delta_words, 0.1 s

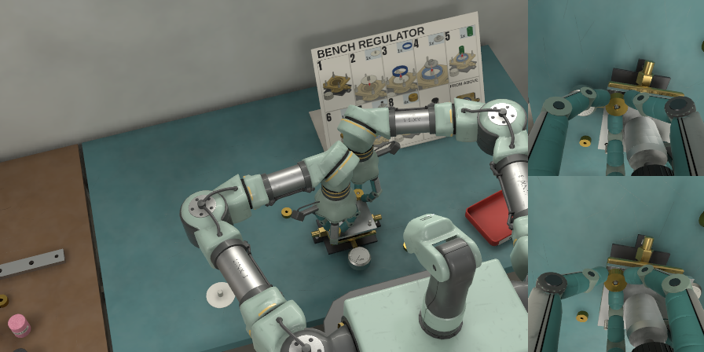R 115 1440 1058, 0 100 0, -9 0 -100, 19, tips 0 -18 145, 14 10 144, -15 8 145. L 57 1439 958, 0 100 0, -81 0 58, 19, tips 0 18 145, 15 -7 145, -15 -10 145. Base. Camera 1523, -6 79 61, 100 7 0

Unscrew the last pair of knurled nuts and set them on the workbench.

R away 1 cw 18 open 2t500498500i501500500m499501500 L away 1 cw 18 open 2t500502500i501500500m499499500
